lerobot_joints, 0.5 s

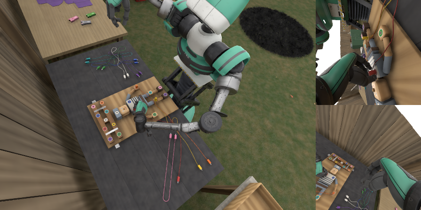R joints 120 43 -63 101 -95 110 -124, 435 -147 514, 0 0 -100, 100 0 0, 8, tips 22 31 125, 21 63 125, 5 45 116, -9 32 67, -20 34 61. L joints 74 37 -88 75 134 -72 -155, 471 34 62, 23 -68 -70, 95 32 1, 11, tips 24 -27 125, 21 -62 126, 5 -44 116, -9 -33 67, -20 -34 60. Torso joints 281. Base. Camera 671 409 928, -34 -33 -88, -83 55 12
{"right_j1.pos": 120.5, "right_j2.pos": 42.9, "right_j3.pos": -63.4, "right_j4.pos": 101.3, "right_j5.pos": -95.0, "right_j6.pos": 109.8, "right_j7.pos": -124.4, "right_grip.pos": 9, "right_thumb_x.pos": 21.9, "right_thumb_y.pos": 30.7, "right_thumb_z.pos": 124.8, "right_index_x.pos": 21.1, "right_index_y.pos": 63.1, "right_index_z.pos": 125.2, "right_middle_x.pos": 4.9, "right_middle_y.pos": 44.9, "right_middle_z.pos": 116.0, "right_ring_x.pos": -9.5, "right_ring_y.pos": 32.5, "right_ring_z.pos": 67.3, "right_little_x.pos": -19.7, "right_little_y.pos": 34.5, "right_little_z.pos": 60.7, "left_j1.pos": 73.5, "left_j2.pos": 36.5, "left_j3.pos": -87.9, "left_j4.pos": 75.3, "left_j5.pos": 134.2, "left_j6.pos": -71.6, "left_j7.pos": -155.3, "left_grip.pos": 12, "left_thumb_x.pos": 23.8, "left_thumb_y.pos": -26.6, "left_thumb_z.pos": 125.5, "left_index_x.pos": 20.8, "left_index_y.pos": -61.9, "left_index_z.pos": 125.9, "left_middle_x.pos": 4.6, "left_middle_y.pos": -43.7, "left_middle_z.pos": 115.5, "left_ring_x.pos": -8.9, "left_ring_y.pos": -32.9, "left_ring_z.pos": 66.8, "left_little_x.pos": -19.7, "left_little_y.pos": -34.5, "left_little_z.pos": 60.2, "t1.pos": 281.1, "forward.pos": 0.0, "left.pos": 0.0, "turn_left.pos": 0.0}

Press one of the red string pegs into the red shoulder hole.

{"right_j1.pos": 120.5, "right_j2.pos": 42.9, "right_j3.pos": -63.5, "right_j4.pos": 101.1, "right_j5.pos": -95.0, "right_j6.pos": 109.8, "right_j7.pos": -124.5, "right_grip.pos": 9, "right_thumb_x.pos": 21.9, "right_thumb_y.pos": 30.6, "right_thumb_z.pos": 124.8, "right_index_x.pos": 21.1, "right_index_y.pos": 63.2, "right_index_z.pos": 125.1, "right_middle_x.pos": 4.9, "right_middle_y.pos": 44.7, "right_middle_z.pos": 115.9, "right_ring_x.pos": -9.8, "right_ring_y.pos": 32.4, "right_ring_z.pos": 67.5, "right_little_x.pos": -19.2, "right_little_y.pos": 34.2, "right_little_z.pos": 61.4, "left_j1.pos": 74.5, "left_j2.pos": 37.3, "left_j3.pos": -86.9, "left_j4.pos": 75.8, "left_j5.pos": 134.1, "left_j6.pos": -73.2, "left_j7.pos": -153.6, "left_grip.pos": 11, "left_thumb_x.pos": 22.8, "left_thumb_y.pos": -28.5, "left_thumb_z.pos": 125.5, "left_index_x.pos": 20.8, "left_index_y.pos": -63.2, "left_index_z.pos": 126.0, "left_middle_x.pos": 5.3, "left_middle_y.pos": -44.5, "left_middle_z.pos": 117.4, "left_ring_x.pos": -8.8, "left_ring_y.pos": -32.9, "left_ring_z.pos": 67.5, "left_little_x.pos": -19.1, "left_little_y.pos": -34.5, "left_little_z.pos": 60.2, "t1.pos": 281.0, "forward.pos": 0.1, "left.pos": -0.1, "turn_left.pos": 0.0}
